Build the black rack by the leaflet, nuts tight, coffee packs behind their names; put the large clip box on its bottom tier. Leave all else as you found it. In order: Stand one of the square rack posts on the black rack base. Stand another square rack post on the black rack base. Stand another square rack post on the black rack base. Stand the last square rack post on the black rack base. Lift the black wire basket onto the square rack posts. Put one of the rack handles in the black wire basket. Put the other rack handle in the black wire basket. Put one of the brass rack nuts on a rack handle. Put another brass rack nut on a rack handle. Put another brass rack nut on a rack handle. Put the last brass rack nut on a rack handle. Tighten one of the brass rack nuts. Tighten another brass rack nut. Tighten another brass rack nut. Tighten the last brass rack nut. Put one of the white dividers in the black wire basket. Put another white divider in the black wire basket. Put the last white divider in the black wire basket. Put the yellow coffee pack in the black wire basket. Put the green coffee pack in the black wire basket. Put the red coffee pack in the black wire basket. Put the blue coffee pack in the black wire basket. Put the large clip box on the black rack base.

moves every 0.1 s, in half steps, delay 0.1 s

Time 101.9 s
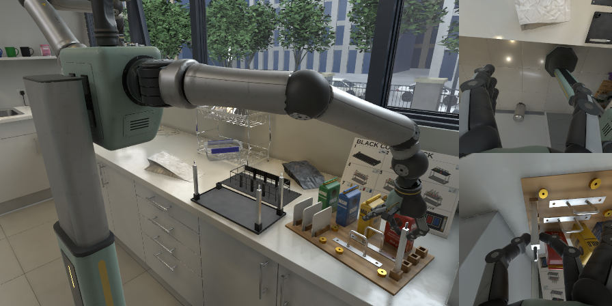C519 R618623420521596516442499582011t500484645i523602629m500513647r477603629e535523395 L374527599500600500571500430126t500576645i523426647m500426647r477426647e322454543

Rt500511495i500495504m500483491r500494505
Rt500512494i500494505m500481491r500492506
R498494500t500512495i500494505r500493506
R496478500i500494505r500494505
R496460500i500493505r500493505
R496456498i500493504r500494504
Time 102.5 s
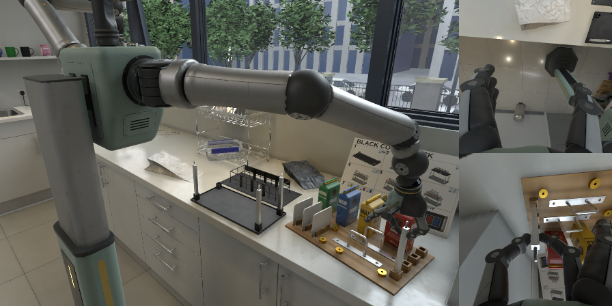C519 R619622420521596516442499582009t500485644i523595635m500511646r477595636e535522394 L374527599500600500571500430126t500576645i523426647m500426647r477426647e322454543

R498458498i500493504
R498474500i500493504r500496502
Ri500493504r500496503
Ri500494504r500495503
Ri500494503
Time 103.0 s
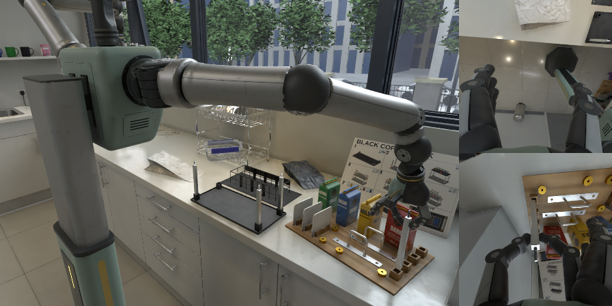C519 R618614420522596516442499582009t500485644i523585641m500511646r477587641e534520393 L374527599500600500571500430126t500576645i523426647m500426647r477426647e322454543

R496492498i500494503r500501499
R496472498r500500499
R496446500r500499500
R496422500
R498410500r500495502
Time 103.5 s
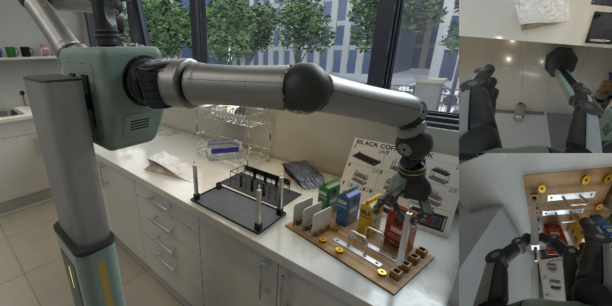C519 R618609420522596516442499582009t500485644i523578645m500511646r477584642e533518391 L374527599500600500571500430126t500576645i523426647m500426647r477426647e322454542

R496420500
R496442500
R498468500r500497501
R498490500
hold
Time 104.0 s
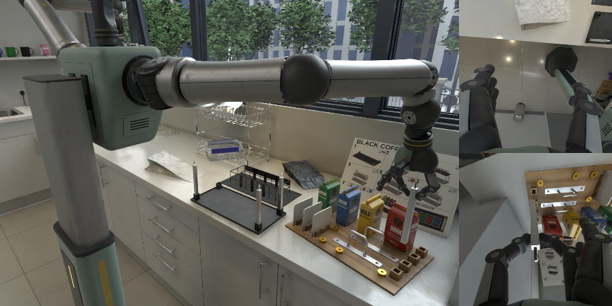C519 R618591420522596516442499582009t500485644i523578645m500511646r477579644e532515390 L374527599500600500571500430126t500576645i523426647m500426647r477426647e322454543

hold
B500501501
B500510508
B500523520
B500533528
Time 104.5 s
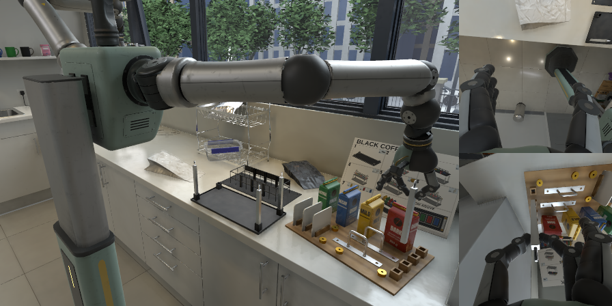C519 R619592422521596516442499581009t500485644i523578645m500511646r477578645e532515393 L372527599500600500572500431126t500576645i523426647m500426647r477426647e320454543

B500533528
B500522518
hold
hold
hold
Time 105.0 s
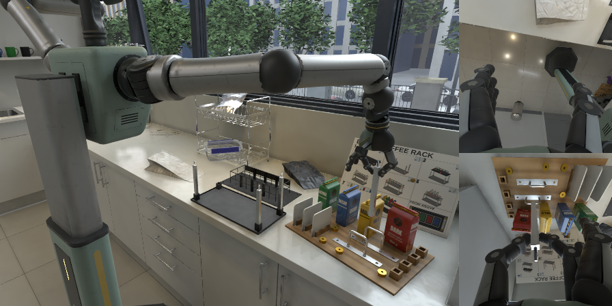C519 R608589451521596517436501577009t500485644i523577645m500511646r477578645e527514411 L348529609501600499577498436126t500576645i523426647m500426647r477426647e305454545

hold
hold
hold
hold
hold
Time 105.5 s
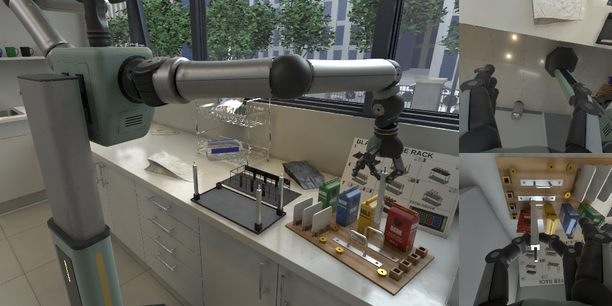C519 R612592447520596518436499577009t500485644i523577645m500511646r477578645e528515410 L353527606500600500577500436126t500576645i523426647m500426647r477426647e306454545

hold
hold
R498478500500494500500
R489458513498486500500
R474462541496480500500
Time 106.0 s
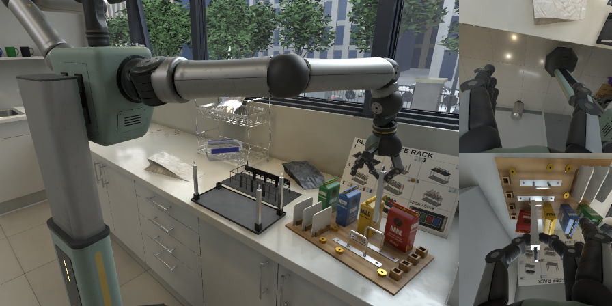C519 R611591447520596518436499576009t500485644i523577645m500511646r477578645e527514411 L353527605500600500577500436126t500576645i523426647m500426647r477426647e305454545

R459480569496476502500
R451500584496474502500
R449512588496474502500
R446514595496472502500
R444514593498472502500
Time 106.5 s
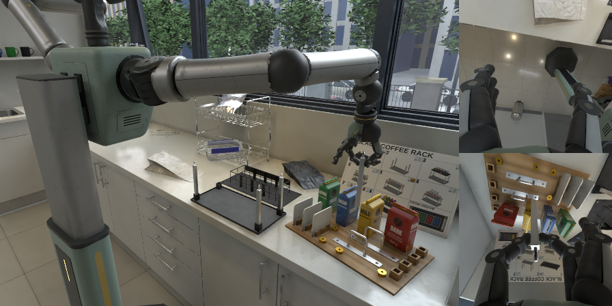C519 R601587466514597518419501559009t500485644i523577645m500511646r477578645e529512414 L352527606500600500577500436126t500576645i523426647m500426647r477426647e305454545

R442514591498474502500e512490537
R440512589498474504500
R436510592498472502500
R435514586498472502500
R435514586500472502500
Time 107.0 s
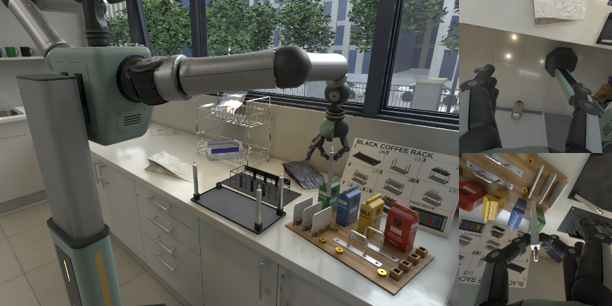C519 R587591489508598518408500539009t500485644i523577645m500511646r477578645e532511423 L352527606500600500577500436126t500576645i523426647m500426647r477426647e305454545

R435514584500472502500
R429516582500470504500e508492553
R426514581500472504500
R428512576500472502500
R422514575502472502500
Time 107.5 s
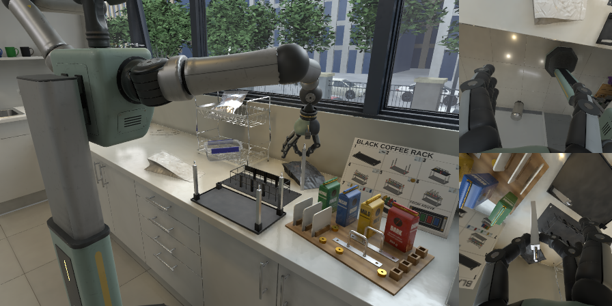C519 R567596514500598518401498510009t500485644i523577645m500511646r477578645e534510437 L352527606500600500577500436126t500576645i523426647m500426647r477426647e306455545

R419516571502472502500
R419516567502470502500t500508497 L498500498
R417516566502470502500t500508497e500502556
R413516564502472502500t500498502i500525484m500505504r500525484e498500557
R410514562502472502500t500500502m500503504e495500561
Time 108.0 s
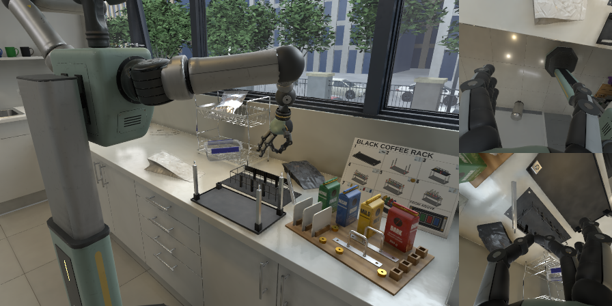C519 R545601534494598518402497483000t500490643i523577645m500503643r477578645e535511451 L352527606500600500577500436126t500576645i523426647m500426647r477426647e305454545

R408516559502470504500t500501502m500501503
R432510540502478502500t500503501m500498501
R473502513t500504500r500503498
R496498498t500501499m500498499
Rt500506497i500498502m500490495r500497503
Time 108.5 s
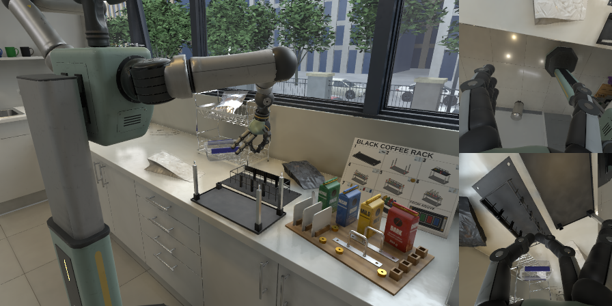C519 R526604547489598518407496463000t500490645i523602630m500506647r477603629e534512463 L352528606500600500577500436126t500576645i523426647m500426647r477426647e305454545

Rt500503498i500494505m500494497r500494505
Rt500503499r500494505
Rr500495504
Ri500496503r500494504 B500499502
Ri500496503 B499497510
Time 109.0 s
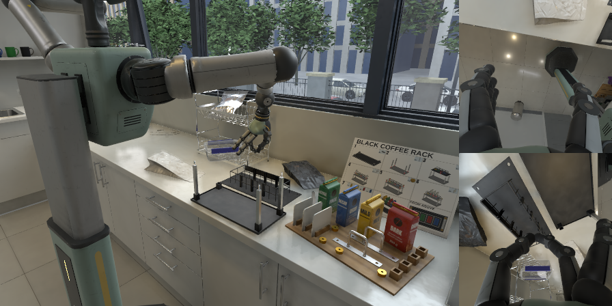C519 R526604547489598518407496463000t500491645i523597634m500505646r477597634e534512463 L352528606500600500577500436126t500576645i523426647m500426647r477426647e305454545

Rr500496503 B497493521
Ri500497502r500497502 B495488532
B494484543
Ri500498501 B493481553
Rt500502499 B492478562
